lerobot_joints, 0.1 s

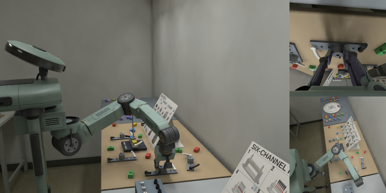R joints -18 113 98 106 78 108 15, 645 -152 888, 9 52 -85, -99 16 0, 31. Torso joints 614. Base. Camera 157 -1210 1478, 36 91 -20, 93 -37 -2
{"j1.pos": -17.5, "j2.pos": 112.8, "j3.pos": 98.1, "j4.pos": 105.6, "j5.pos": 78.1, "j6.pos": 107.7, "j7.pos": 15.3, "grip.pos": 25, "t1.pos": 613.5, "forward.pos": 0.0, "left.pos": 0.0, "turn_left.pos": 0.0}

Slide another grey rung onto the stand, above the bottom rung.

{"j1.pos": -17.7, "j2.pos": 113.5, "j3.pos": 97.4, "j4.pos": 105.4, "j5.pos": 77.4, "j6.pos": 108.2, "j7.pos": 15.7, "grip.pos": 1, "t1.pos": 613.6, "forward.pos": 0.0, "left.pos": 0.1, "turn_left.pos": 0.0}
